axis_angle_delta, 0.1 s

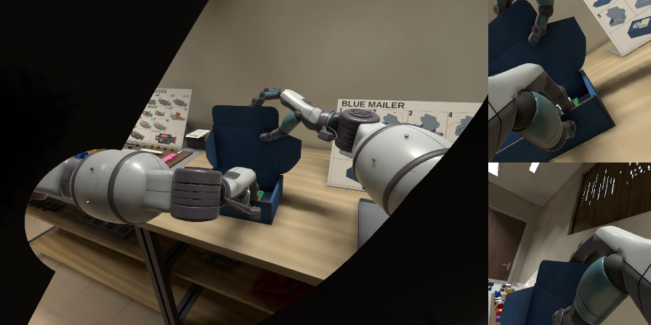R 728 -41 1096, 9 87 -49, 37 43 82, 74, tips 21 12 153, 30 105 155, 5 106 154. L 579 -55 905, 39 3 -92, -92 -8 -39, 0, tips 21 -56 149, 32 -71 154, 5 -73 154. Base. Camera 116 -264 1279, 82 38 -43, 40 -92 -4

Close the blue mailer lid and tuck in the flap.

right position: 0.0 0.0 0.0; rotation: 0.13 -0.80 0.59 9.3; gripper: 6.7; thumb: 0.0 0.5 0.0; index: 0.0 -0.4 0.0; middle: 0.0 -0.3 0.0
left position: 0.2 0.1 -1.2; rotation: 0.49 0.86 -0.13 0.8; thumb: 0.3 -2.0 -0.9; index: -0.3 2.1 -0.9; middle: 0.1 1.0 -0.4
base: 0.0 0.0 0.0
